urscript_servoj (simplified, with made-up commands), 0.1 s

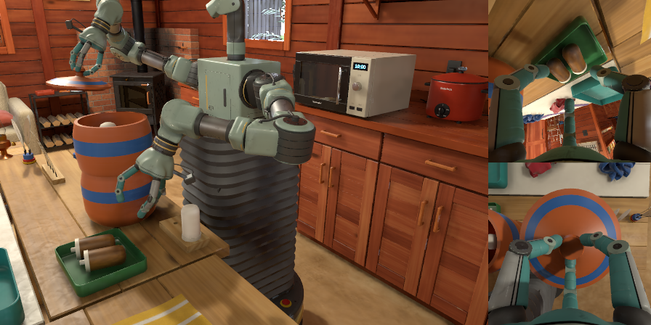R joints 116 58 -72 115 -133 128 -50, 476 -294 429, 54 2 -84, -39 -88 -27, 28, tips 0 -20 145, 21 13 146, -17 11 145. L joints 76 62 -74 122 -142 91 116, 517 276 156, 46 -11 -88, 14 99 -5, 67, tips 0 42 146, 36 -21 146, -36 -21 146. Torso joints 314. Base. Camera 794 1104 579, -55 -76 -35, -81 59 0
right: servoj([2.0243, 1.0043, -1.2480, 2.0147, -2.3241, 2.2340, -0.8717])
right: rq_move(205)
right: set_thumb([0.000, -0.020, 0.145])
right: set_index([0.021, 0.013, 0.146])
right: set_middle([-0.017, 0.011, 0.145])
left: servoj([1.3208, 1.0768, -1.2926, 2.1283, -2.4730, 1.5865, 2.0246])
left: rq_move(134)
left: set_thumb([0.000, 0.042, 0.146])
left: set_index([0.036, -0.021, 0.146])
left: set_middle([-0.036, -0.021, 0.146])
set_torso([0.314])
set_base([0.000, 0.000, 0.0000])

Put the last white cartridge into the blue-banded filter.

right: servoj([2.0283, 1.0032, -1.2481, 2.0142, -2.3244, 2.2368, -0.8729])
right: rq_move(232)
right: set_thumb([0.001, 0.004, 0.132])
right: set_index([-0.020, -0.007, 0.114])
right: set_middle([0.023, -0.008, 0.110])
left: servoj([1.4839, 1.1469, -1.3860, 2.2261, -2.2788, 1.7215, 1.4297])
left: rq_move(135)
left: set_middle([-0.037, -0.021, 0.146])
